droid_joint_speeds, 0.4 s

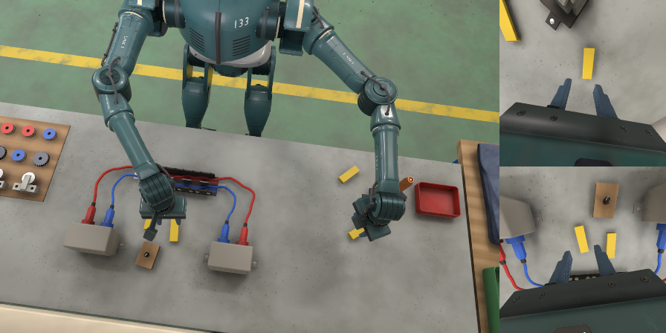R joints 94 5 -97 43 -86 84 -150, 632 -67 926, 11 0 -99, 14 -99 2, 42. L joints 91 48 -93 48 -89 90 -64, 569 475 910, -1 2 -100, 89 45 0, 42. Torso joints 342. Base. Camera 841 140 1919, -38 0 -93, -13 99 5

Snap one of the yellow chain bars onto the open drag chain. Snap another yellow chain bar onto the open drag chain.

[-0.12, -0.02, -0.04, 0.00, -0.05, -0.12, 0.02, 0.62, -0.11, 0.02, 0.03, -0.19, 0.04, -0.10, 0.14, 0.62, 0.000, 0.000, 0.000, 0.000]
